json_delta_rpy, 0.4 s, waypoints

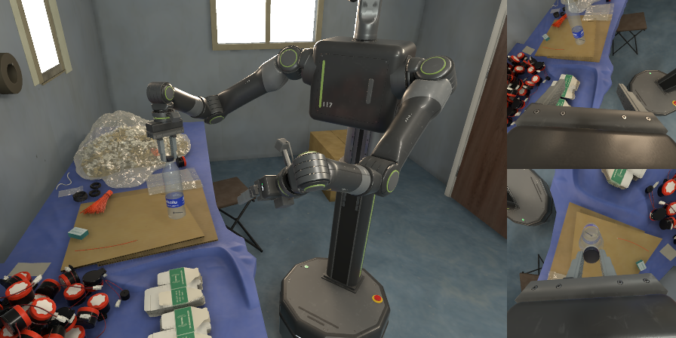R 525 -453 305, 8 10 -99, 98 -20 5, 29. L 597 -35 326, -20 -72 -67, -87 45 -22, 100. Camera 1209 372 786, -73 -51 -46, -57 82 0

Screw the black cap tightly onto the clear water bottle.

{"right": {"position": {"x": -0.1, "y": -69.8, "z": -30.8}, "rotation": {"roll": -5.5, "pitch": 4.0, "yaw": -0.1}, "grip": 0.00}, "left": {"position": {"x": -0.1, "y": -0.2, "z": -0.1}}}
